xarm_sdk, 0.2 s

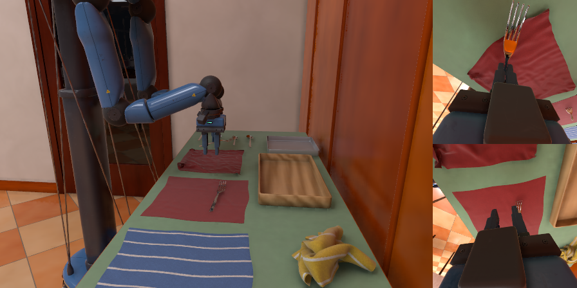R 428 -142 124, 0 0 -100, 100 1 0, 30. L 397 194 66, 0 0 -100, 65 -76 0, 7. Base. Camera 597 -1183 468, -14 95 -29, 99 14 -1
right.set_servo_cartesian([428.3, -142.1, 123.8, -179.8, -0.2, 90.6])
right.set_gripper_position(273)
left.set_servo_cartesian([396.6, 193.8, 66.0, -179.8, -0.2, 40.2])
left.set_gripper_position(63)
base.move(0.0, 0.0, 0.0)

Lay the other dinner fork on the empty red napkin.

right.set_servo_cartesian([428.2, -142.1, 123.8, -179.8, -0.1, 90.7])
left.set_servo_cartesian([402.8, 175.6, 66.7, -180.2, 0.0, 49.2])
left.set_gripper_position(44)
base.move(-0.1, 0.0, 0.0)
